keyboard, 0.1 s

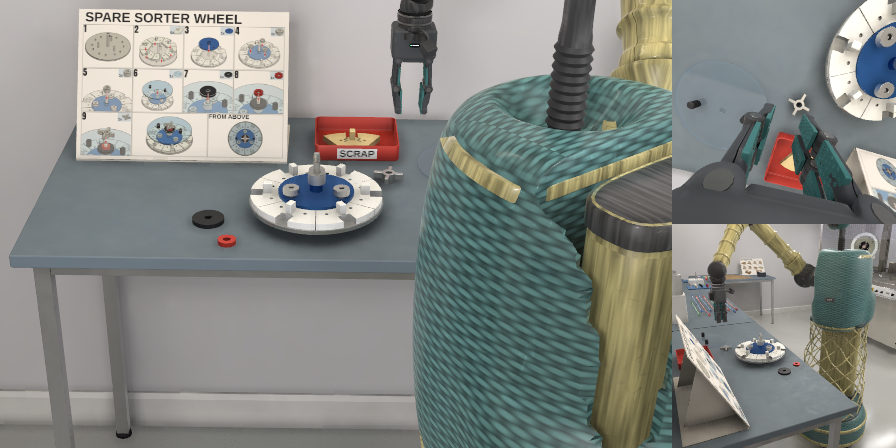R 154 792 1965, 0 100 0, -100 0 -2, 34. Base. Camera 958, 1 47 88, 100 -2 0

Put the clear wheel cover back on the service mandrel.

> d17 f1 w16
